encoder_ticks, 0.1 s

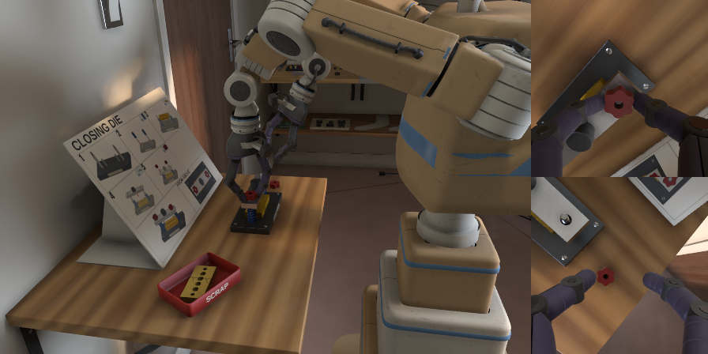R joints 120 22 -122 126 -54 -19 -123, 417 -154 891, 45 14 -88, 63 -75 20, 44, tips 0 -30 146, 0 30 146. L joints 114 -10 -126 73 -57 32 42, 431 52 868, 0 0 -100, 69 72 0, 24, tips 0 20 145, 0 -20 146. Torso joints 438. Base. Camera 211 862 1301, 20 -88 -43, -98 -20 -4
3414,2298,658,3487,1429,1832,643,44,0,-30,146,0,30,146,3349,1937,616,2883,1398,2408,2522,24,0,20,145,0,-20,146,438,0,0,2048

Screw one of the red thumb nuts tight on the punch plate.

3416,2298,659,3488,1428,1833,644,43,0,-30,146,0,30,147,3354,1935,608,2885,1406,2413,2186,9,0,7,140,0,0,139,437,0,0,2048
